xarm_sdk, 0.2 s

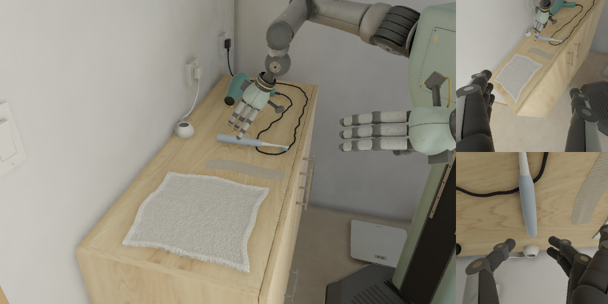R 429 -483 93, 32 -34 -88, 73 69 0, 56, tips 0 -38 145, 23 103 128, 0 36 146, -23 33 147. L 463 66 306, 16 -81 -56, -89 12 -43, 126, tips 0 76 145, 23 -74 147, 0 -74 147, -23 -74 147. Camera 980 452 655, -40 -75 -53, -88 48 0
right.set_servo_cartesian([429.4, -483.5, 92.5, 179.7, 28.0, 133.2])
right.set_gripper_position(378)
right.move_thumb(0.0, -37.8, 144.9)
right.move_index(23.0, 103.1, 128.0)
right.move_middle(0.0, 36.0, 146.4)
right.move_ring(-23.0, 33.0, 146.6)
left.set_servo_cartesian([462.7, 65.8, 305.6, -142.5, -44.9, -125.9])
left.set_gripper_position(850)
left.move_thumb(0.0, 75.8, 144.9)
left.move_index(23.0, -74.1, 146.5)
left.move_middle(0.0, -74.1, 146.5)
left.move_ring(-23.0, -74.1, 146.5)

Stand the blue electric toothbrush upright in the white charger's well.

right.set_servo_cartesian([429.7, -483.4, 85.5, 179.8, 28.0, 133.3])
right.set_gripper_position(382)
right.move_thumb(0.0, -38.7, 145.4)
right.move_index(23.0, 102.9, 128.2)
right.move_middle(0.0, 36.1, 146.4)
right.move_ring(-23.0, 33.7, 147.0)
left.set_servo_cartesian([463.0, 65.9, 305.4, -142.5, -45.0, -125.9])
